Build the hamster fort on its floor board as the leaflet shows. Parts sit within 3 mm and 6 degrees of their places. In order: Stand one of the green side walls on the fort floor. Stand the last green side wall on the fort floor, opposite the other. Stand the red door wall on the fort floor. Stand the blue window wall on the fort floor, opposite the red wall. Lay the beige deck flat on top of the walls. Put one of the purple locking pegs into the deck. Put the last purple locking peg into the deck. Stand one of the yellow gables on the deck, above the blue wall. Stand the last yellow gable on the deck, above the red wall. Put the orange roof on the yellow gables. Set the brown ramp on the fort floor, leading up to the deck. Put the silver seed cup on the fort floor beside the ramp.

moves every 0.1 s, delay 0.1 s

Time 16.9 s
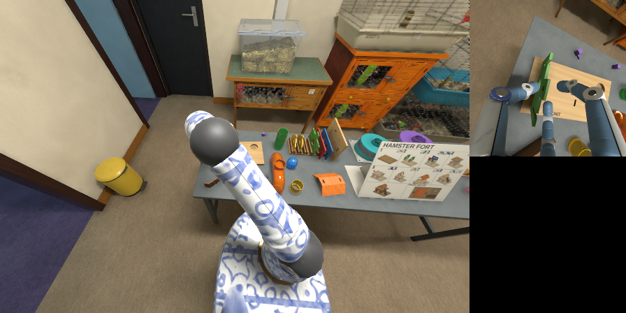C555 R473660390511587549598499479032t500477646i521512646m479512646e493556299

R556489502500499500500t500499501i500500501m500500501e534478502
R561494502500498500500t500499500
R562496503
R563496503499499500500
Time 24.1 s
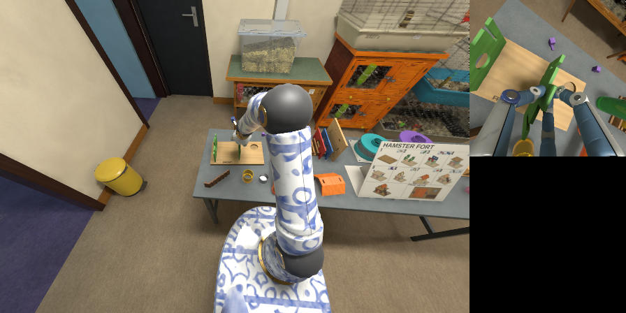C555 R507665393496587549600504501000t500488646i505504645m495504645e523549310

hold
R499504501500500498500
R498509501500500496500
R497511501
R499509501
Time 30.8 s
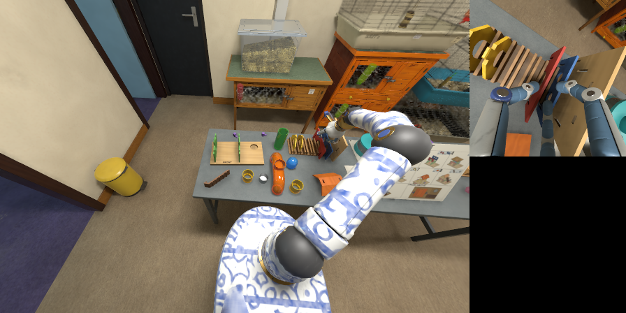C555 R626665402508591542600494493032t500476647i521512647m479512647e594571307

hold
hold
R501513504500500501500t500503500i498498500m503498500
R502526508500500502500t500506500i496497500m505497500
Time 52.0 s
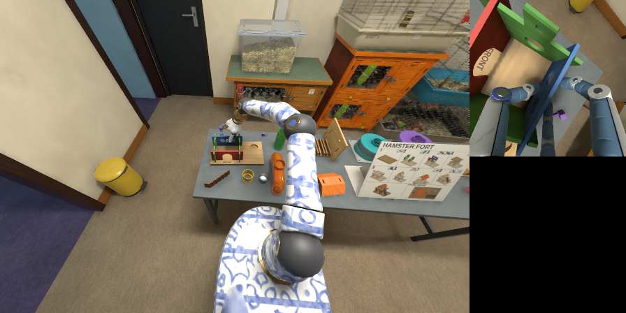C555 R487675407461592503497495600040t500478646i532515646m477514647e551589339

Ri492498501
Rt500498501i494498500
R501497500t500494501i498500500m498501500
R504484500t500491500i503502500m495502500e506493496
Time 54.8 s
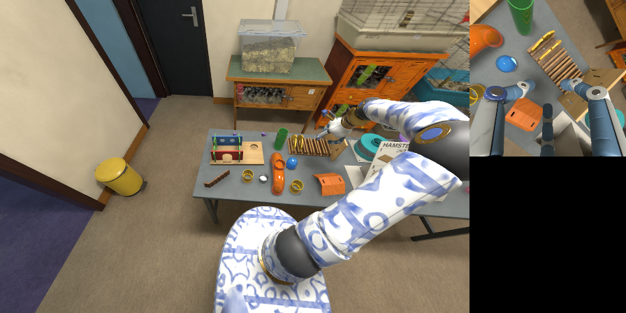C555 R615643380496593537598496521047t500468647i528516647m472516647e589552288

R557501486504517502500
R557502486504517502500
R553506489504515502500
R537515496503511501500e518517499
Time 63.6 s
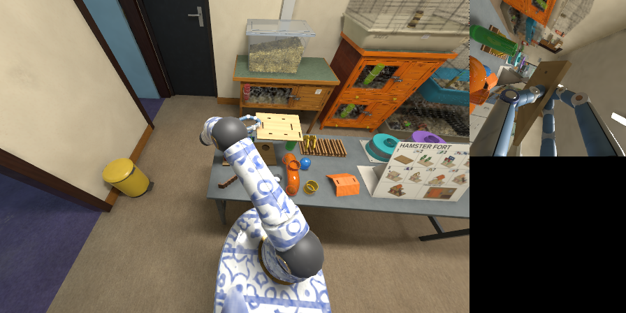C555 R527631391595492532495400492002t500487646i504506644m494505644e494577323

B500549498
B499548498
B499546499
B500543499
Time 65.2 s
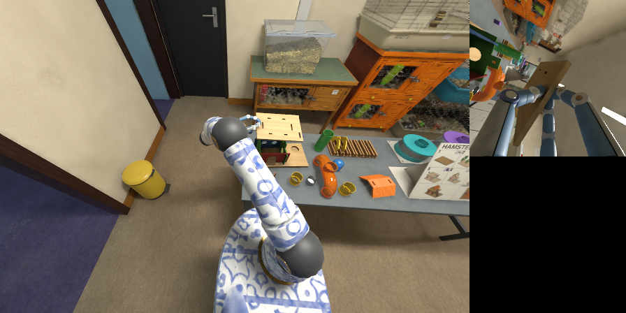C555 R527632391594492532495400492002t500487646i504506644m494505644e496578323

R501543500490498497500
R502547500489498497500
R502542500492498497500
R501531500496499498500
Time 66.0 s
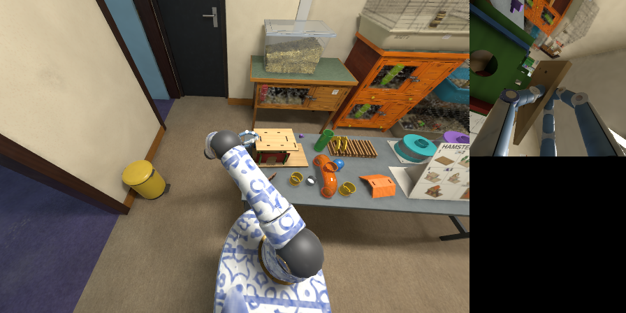C555 R528656391593494536490401508002t500487646i504506644m494505644e493594327

R502504501499501501500
R504508503
R503509503499501500500
R501507501
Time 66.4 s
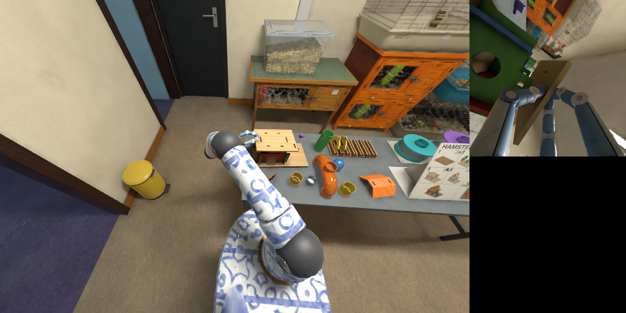C555 R529659392594495535491401509002t500487646i504506644m494505644e494596328

R500506500500500500500
R500506500
R500508500499500500500
R500508500
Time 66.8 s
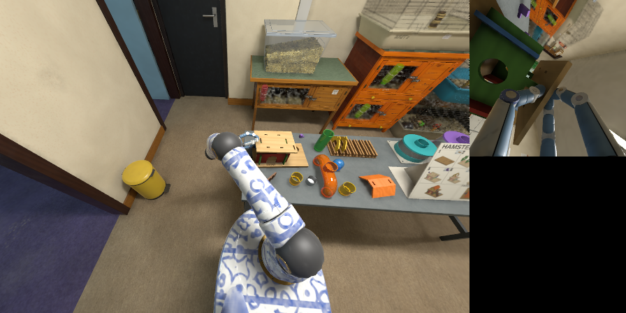C555 R529662392594496534492401509002t500487646i504506644m494505644e494599329

R500505500499500499500
hold
hold
hold
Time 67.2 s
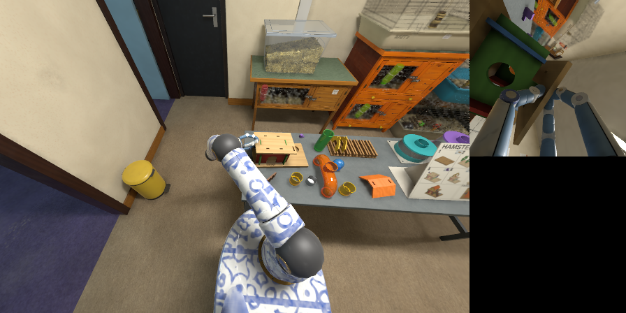C555 R529664392594496534492401511002t500487646i504506644m494505644e493600329

R500506500
R500512500e503510503
R500514500
R500513500
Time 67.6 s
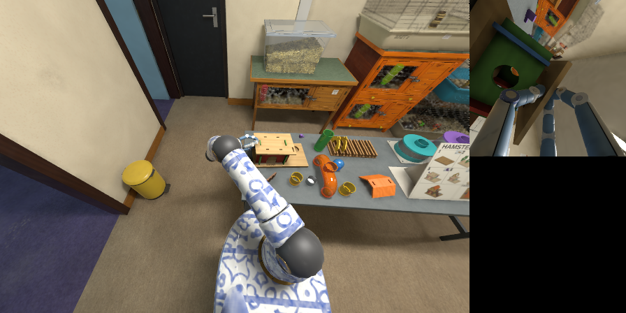C555 R529667392594496534492401511002t500487646i504506644m494505644e494604330

R500508499
R500503500
hold
hold
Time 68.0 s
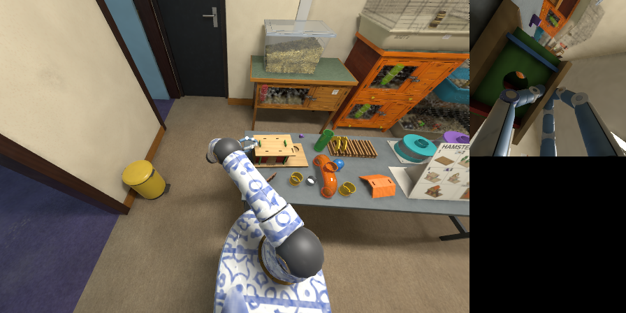C555 R529670392594495534491401511002t500487646i504506644m494505644e494606330

Rt500513492i485487487m515489489
Rt500486499i511502503m491503503
Rt500490496i511502502
Rt500490496i511502502m492503502
R500500500500501501500t500495500i515502501m493503501
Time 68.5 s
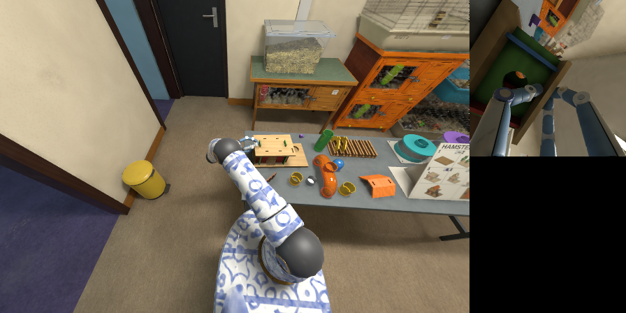C555 R529670392594495534491401511017t500478643i511509646m488507646e494606330

Rt500499503i515500501m497501500
R500500500500500500500t500502504i514499501m499500501
Rt500503502i506497501m501500500
Ri495495500
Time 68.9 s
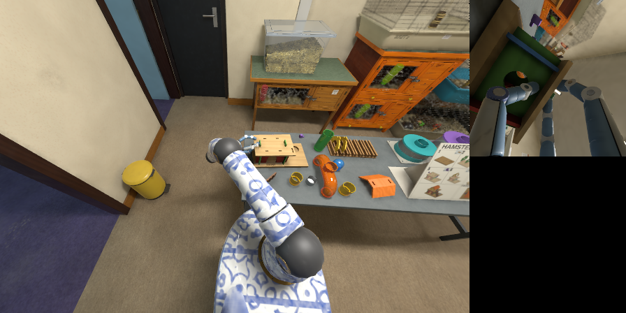C555 R529670392594496534492401511030t500476645i525511647m484509647e494606330

Ri492495500
hold
hold
R486500495t500498501i500503498m494503500
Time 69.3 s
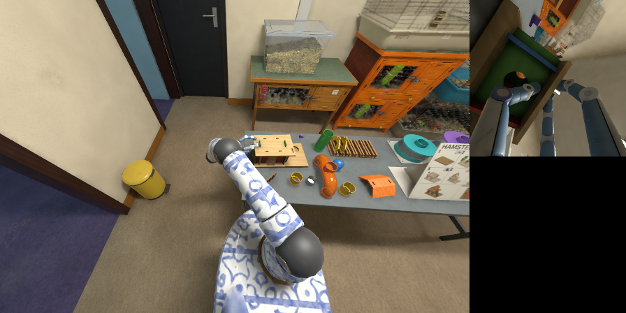C555 R528670392594496534492401510025t500478646i520510649m485509647e494606330

R473497491498500502500t500496501i503504497m493504500
R478479495492498509500i504504497
R495459503486497518500i503502499m496502500
R512452512482496523500i501501501
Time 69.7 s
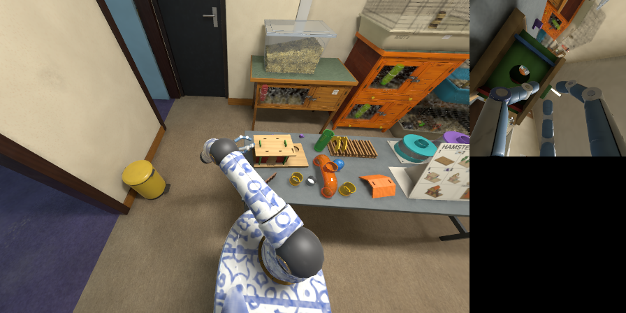C555 R521665390593507536500402518034t500474647i522513646m479512646e495591327

R523458520481495524500i500500501
R534472528481493525500e559443496
R541485534482491525500e563460499
R546492538483489525500e563473501
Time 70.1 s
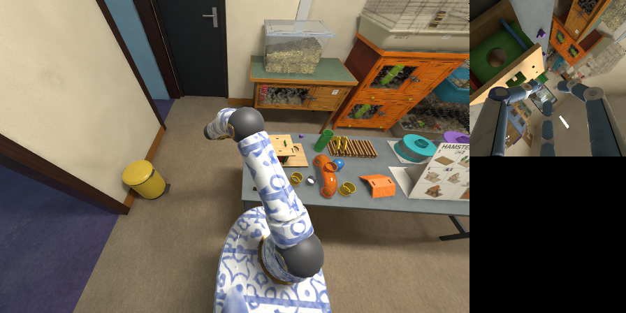C555 R531651400580548536530416546036t500474647i523513646m477513646e517566325

R547496540484488525500e563486503
R547501539485487526500e564498506
R545508537486486526500e564511510
R538520531488485526500e563524513
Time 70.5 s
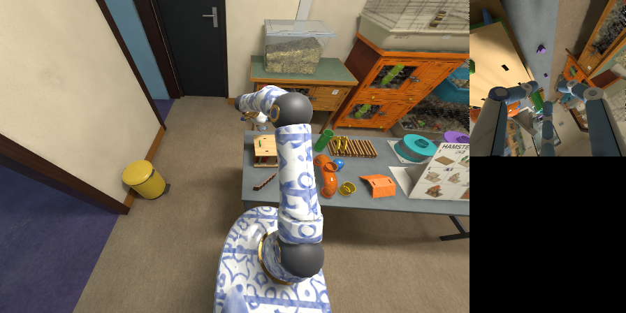C555 R549651416550580532546444569036t500474647i523513646m477513646e543564328

R530534524490485526500
R524546518492485525500
R518553514494486522500
R510549509496491515500
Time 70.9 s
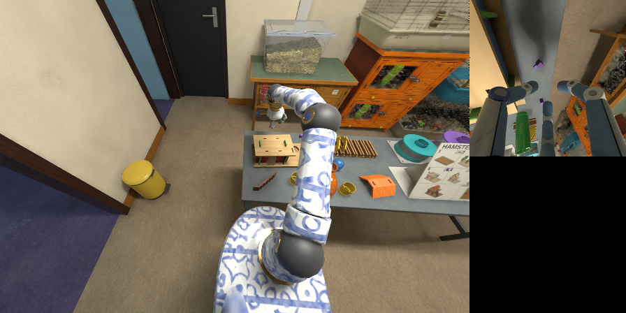C555 R559666426512596526544472585036t500474647i523513646m477513646e565583334

R504538505498496507500
R501522502
R500509500500500501500
hold
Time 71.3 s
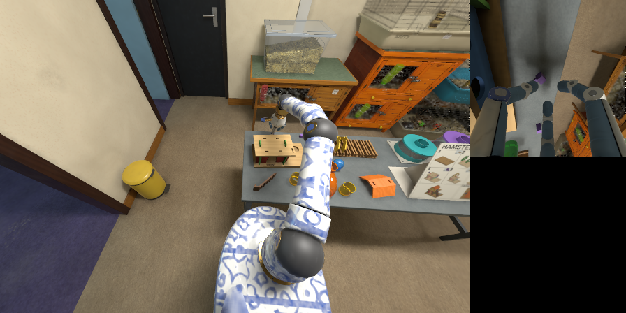C555 R561679428501597523541478588036t500474647i523513646m477513646e567592336

R500500500
hold
hold
R498506499500494500500
R496513499500489500500
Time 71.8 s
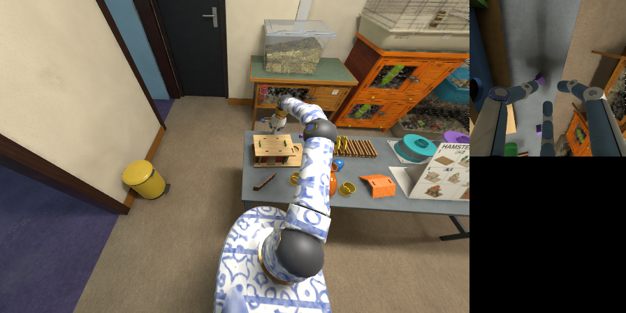C555 R560680428500597524539478590036t500474647i523513646m477513646e568592336

R497520501500490500500
R498524502500494500500
R498522503
R499517502
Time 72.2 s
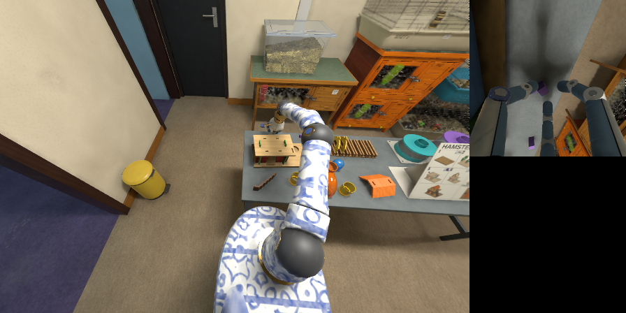C555 R559689429497597523529479593036t500474647i523513646m477513646e567599338

R500509501
hold
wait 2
Rt500513500i494496500m510495500
hold
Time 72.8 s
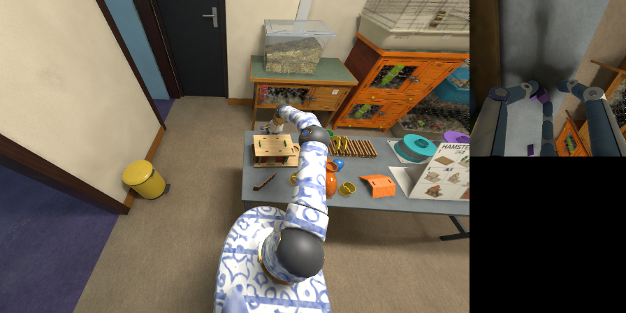C555 R559692429497597523530478593036t500474647i523513646m478513646e567601338

Rt500510500m510495500
R500500500m505497500
Rt500504499m507494499
Rt500506498m509491497
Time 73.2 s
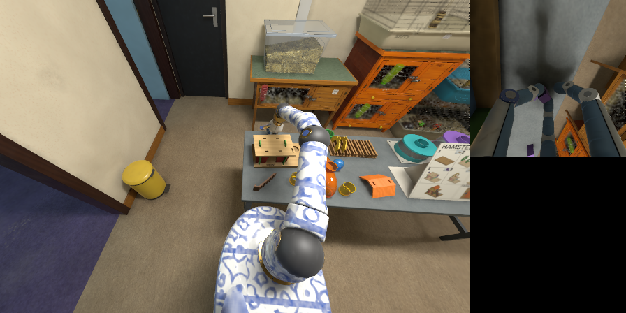C555 R559692429497597523530478593019t500485647i517510646m486510648e567601338

Rt500507497m511489495
Rt500508496m511487492
Rt500509496m510486491
Rt500511495m509486492
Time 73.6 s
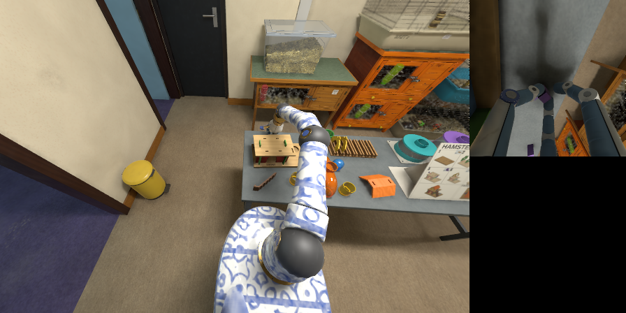C555 R559692429497597523530478593017t500485647i517509646m488509648e567601338

hold
hold
R500485500500499500500
R500467500500497500500e505484496
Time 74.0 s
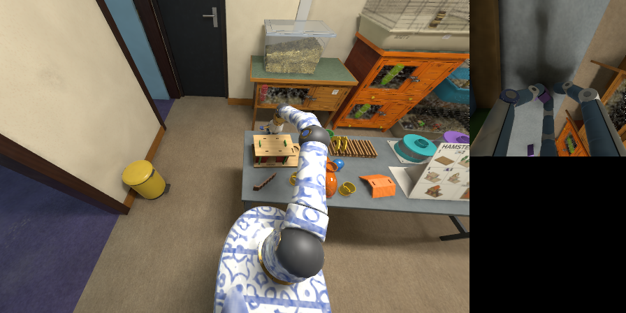C555 R559691429497597523529479593017t500485647i517509646m488509648e567599338

R501451499499493500500
R500444499498488500500
R496440496497484500500
R491441491497483500500
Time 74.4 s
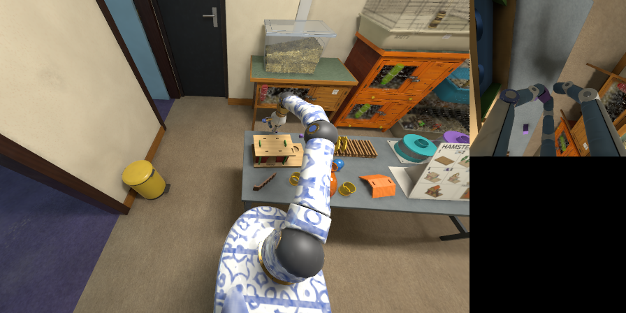C555 R559670429495598522517480596017t500485647i517509646m488509648e568590335

R481452479498482500500
R469467467498481501500
R461482458498481501500e512464476
R457494455498483501500e510469477
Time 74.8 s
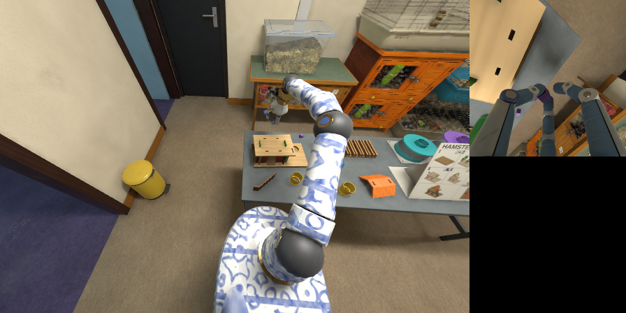C555 R549652418489598517491482598016t500485647i517509646m488509648e571574327

R456500454498484501500e505473479
R456502454498485501500e502477482
R458505454498485502500
R463510458499486502500
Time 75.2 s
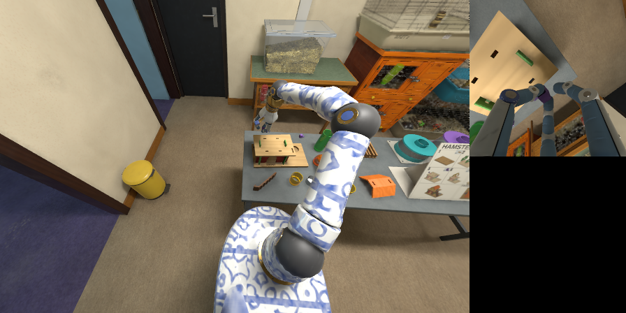C555 R531652399486598513469483593016t500485647i517509646m488509648e572564319

R477519471499490502500
R492526486499495501500
R500520495
hold
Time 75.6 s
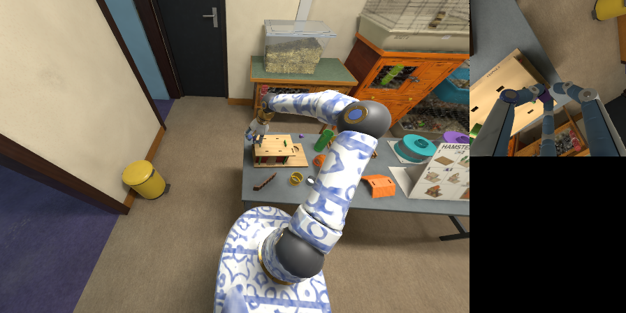C555 R523660388483598511458483589016t500485647i517509646m488509648e572563318

hold
hold
hold
hold
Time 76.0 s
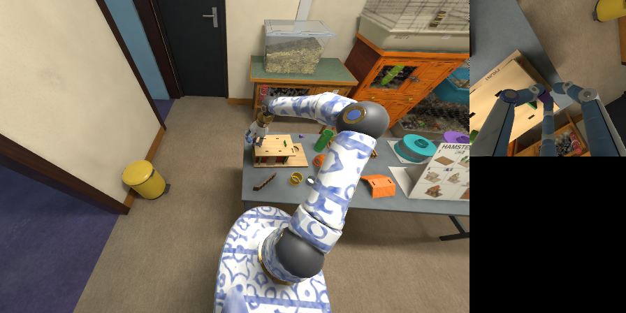C555 R523661388482598510458483589016t500485647i517509646m488509648e573564318

R500504502499500500500
R501508503498499500500
R503507502498499500500
R505503500
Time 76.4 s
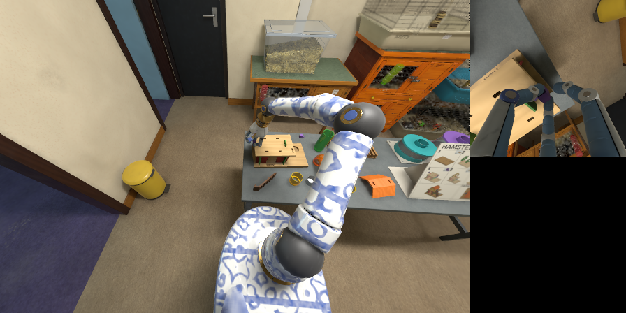C555 R524663389482598508457485589016t500485647i517509646m488509648e573566320

R507500500
R507499500
hold
R501500500
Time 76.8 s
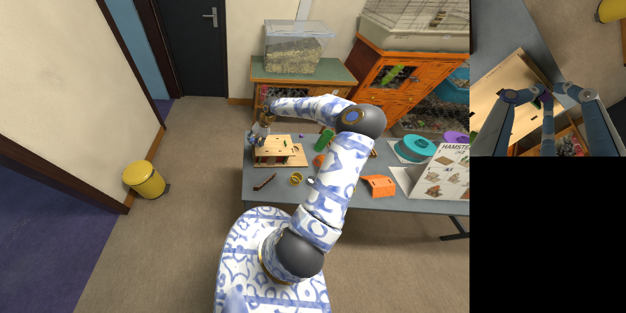C555 R526663389482598508457485589016t500485647i517509646m488509648e574566320

hold
hold
Rt500489500m491505500
Rt500487498m491505499
Rt500490496
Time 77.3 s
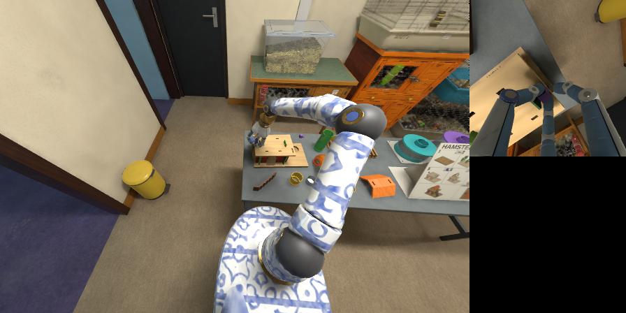C555 R526663389482598508457485589021t500481647i517509646m485509647e574566320

Rt500485498m490506499
Rt500482500m488507500
Rt500486502m486507500
Rt500494502
